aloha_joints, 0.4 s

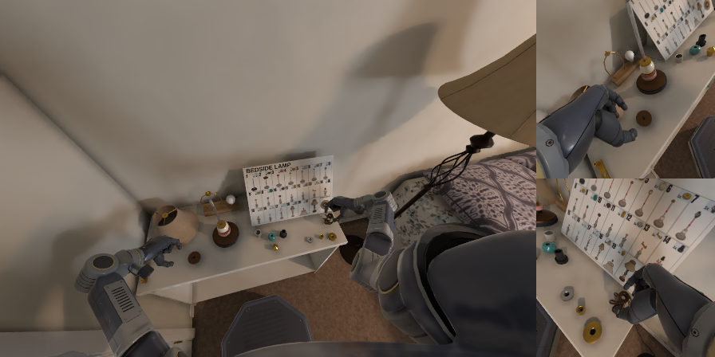R joints 53 27 -8 48 47 -81 -68, 432 -396 75, -13 35 -93, 94 34 0, 23, tips 15 21 125, 15 73 125, 6 43 75, -10 40 66, -21 39 59. L joints -3 -1 39 96 38 -85 -57, 383 271 142, -8 -19 -98, -91 42 0, 26, tips 15 -18 124, 15 -76 126, 6 -44 74, -10 -40 66, -21 -39 60. Torso joints 715. Base. Camera 107 -18 831, 62 -15 -77, -23 -97 0
[-0.055, -0.012, 0.677, 1.668, 0.664, -1.484, -0.988, 0.28, 0.015, -0.018, 0.124, 0.015, -0.076, 0.126, 0.006, -0.044, 0.074, -0.010, -0.040, 0.066, -0.021, -0.039, 0.060, 0.917, 0.477, -0.137, 0.839, 0.813, -1.415, -1.195, 0.24, 0.015, 0.021, 0.125, 0.015, 0.073, 0.125, 0.006, 0.043, 0.075, -0.010, 0.040, 0.066, -0.021, 0.039, 0.059, 0.715, 0.000, 0.000, 0.000]

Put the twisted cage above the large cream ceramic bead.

[-0.055, -0.012, 0.677, 1.668, 0.664, -1.484, -0.988, 0.27, 0.015, -0.018, 0.124, 0.015, -0.076, 0.126, 0.006, -0.044, 0.073, -0.010, -0.040, 0.065, -0.021, -0.039, 0.060, 0.918, 0.476, -0.137, 0.839, 0.813, -1.414, -1.196, 0.14, 0.015, 0.028, 0.125, 0.015, 0.068, 0.125, 0.006, 0.044, 0.074, -0.010, 0.040, 0.066, -0.021, 0.039, 0.060, 0.715, 0.000, 0.000, 0.000]
